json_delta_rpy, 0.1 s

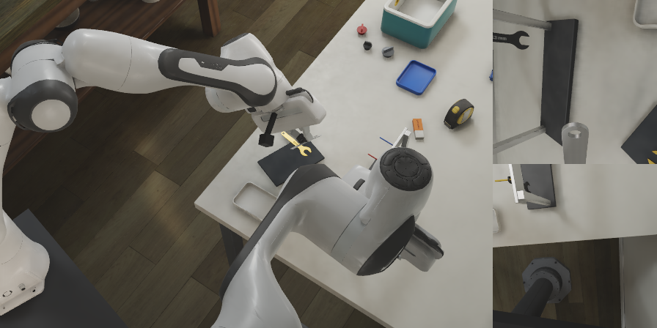R 566 -308 369, 8 10 -99, 10 -99 -9, 80. L 737 36 145, 7 -69 -72, -24 69 -68, 11. Camera 135 -540 1347, 32 43 -84, 73 -68 -7

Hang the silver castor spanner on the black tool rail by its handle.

{"left": {"position": {"x": 3.8, "y": -6.3, "z": 1.1}, "rotation": {"roll": -2.2, "pitch": 4.2, "yaw": 4.7}, "grip": 0.00}}
